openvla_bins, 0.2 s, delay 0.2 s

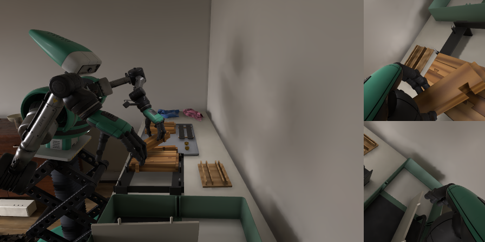R -163 97 584, -1 95 30, 100 0 3, 96, tips 15 -12 123, 21 106 124, 4 106 125, -13 107 122, -28 104 102. L -131 77 1061, 0 95 31, -88 -15 45, 35, tips 15 -21 124, 24 -71 126, 6 -71 125, -10 -43 56, -22 -42 51. Base. Camera 566, 0 -95 -30

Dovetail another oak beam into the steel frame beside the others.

128 128 128 128 128 128 255 128 128 128 128 128 128 128 128 128 128 128 128 128 128 128 128 135 107 128 169 141 54 128 128 128 128 128 128 128 128 128 128 128 128 128 128 128 128 128 128
